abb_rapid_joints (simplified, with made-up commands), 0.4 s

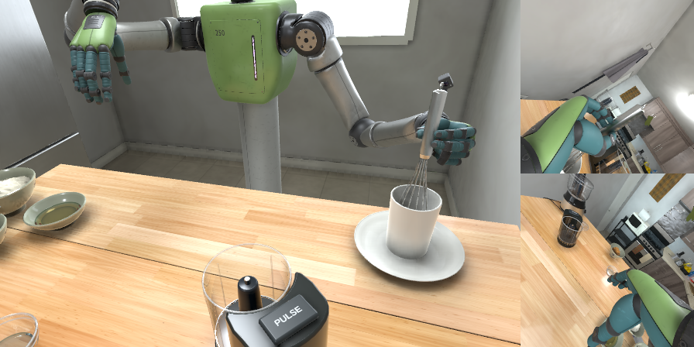R joints 95 21 -67 89 70 -87 40, 588 0 313, 0 0 -100, 90 43 0, 96, tips 15 -12 123, 21 106 124, 4 106 125, -13 107 122, -28 104 102. L joints -9 26 50 107 94 -32 38, 458 576 231, 84 -49 22, -49 -87 -8, 15, tips 16 -34 123, 23 -64 125, 6 -63 124, -10 -43 56, -22 -41 51. Camera 1043 566 484, -75 -42 -51, -45 89 -7
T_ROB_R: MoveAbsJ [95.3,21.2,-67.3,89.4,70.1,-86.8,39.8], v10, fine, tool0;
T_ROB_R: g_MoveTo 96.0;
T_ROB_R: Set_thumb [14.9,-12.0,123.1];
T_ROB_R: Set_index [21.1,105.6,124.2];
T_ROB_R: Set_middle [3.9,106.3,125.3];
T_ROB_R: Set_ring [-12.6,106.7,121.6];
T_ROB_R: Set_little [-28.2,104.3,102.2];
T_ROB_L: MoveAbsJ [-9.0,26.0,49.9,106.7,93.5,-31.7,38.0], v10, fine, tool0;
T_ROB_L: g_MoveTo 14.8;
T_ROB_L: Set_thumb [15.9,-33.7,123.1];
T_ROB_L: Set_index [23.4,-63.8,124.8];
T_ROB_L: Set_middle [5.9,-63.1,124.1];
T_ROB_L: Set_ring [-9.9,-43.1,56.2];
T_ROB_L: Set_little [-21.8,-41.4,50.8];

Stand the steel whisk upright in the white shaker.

T_ROB_L: MoveAbsJ [-7.2,21.8,50.7,104.0,99.2,-34.2,27.9], v80, fine, tool0;
T_ROB_L: g_MoveTo 0.4;
T_ROB_L: Set_thumb [16.7,-51.0,117.0];
T_ROB_L: Set_index [22.4,-55.6,121.9];
T_ROB_L: Set_middle [5.3,-53.7,119.8];
T_ROB_L: Set_ring [-10.0,-43.4,56.1];
T_ROB_L: Set_little [-21.2,-40.7,51.4];
